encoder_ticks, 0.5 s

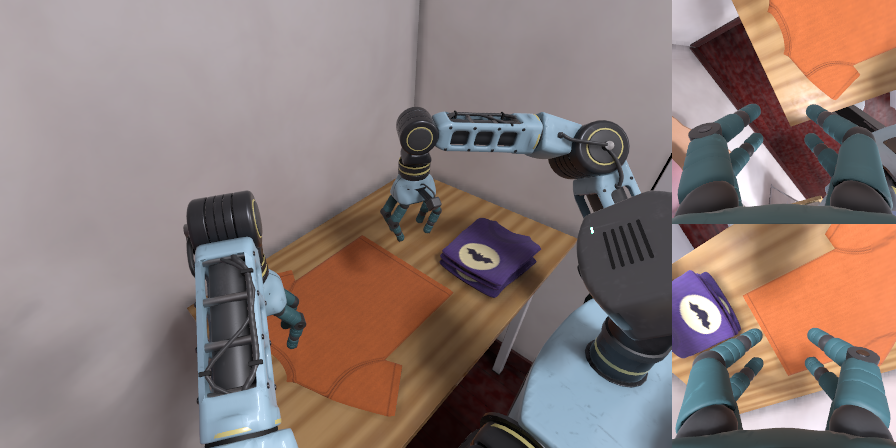R joints 143 12 -117 72 142 -96 -19, 453 -45 238, 0 0 -100, 34 94 0, 46, tips 19 -30 131, 19 32 131, -19 32 131, -19 -32 131. L joints 163 54 -129 88 127 -115 98, 391 339 282, 0 0 -100, -34 -94 0, 47, tips 19 31 131, 19 -32 132, -19 -32 132, -19 32 132. Torso joints 466. Base. Camera 66 417 737, 64 -44 -63, -62 -78 -9
3670,2180,716,2868,3661,954,1828,46,19,-30,131,19,32,131,-19,32,131,-19,-32,131,3897,2662,577,3052,3491,739,3163,47,19,31,131,19,-32,132,-19,-32,132,-19,32,132,466,0,0,2048

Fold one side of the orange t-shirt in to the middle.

3685,2264,698,3035,3637,1031,2079,39,19,-28,131,19,28,131,-19,28,131,-19,-28,131,3809,2744,711,3249,3492,775,3137,30,19,22,130,19,-20,129,-19,-20,129,-19,20,129,467,0,0,2048
